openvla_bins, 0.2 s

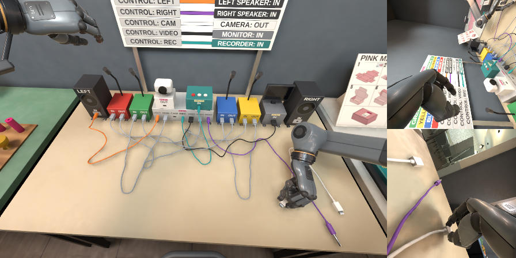R 294 231 559, -48 75 45, 17 59 -79, 0, tips 8 34 122, 24 56 125, 6 45 63, -14 43 56. L -264 -231 447, 5 -15 99, -94 32 9, 11, tips 16 -27 124, 25 -65 125, 6 -44 75, -13 -40 66. Base. Head 0 50. Camera 601, 0 -64 -77

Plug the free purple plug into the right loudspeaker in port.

120 133 128 128 128 128 0 128 120 132 128 136 133 128 128 128 128 128 128 128 128 128 128 128 128 29 128 128 128 128 128 128 128 128 128 128 128 128 128 128 128 128 128
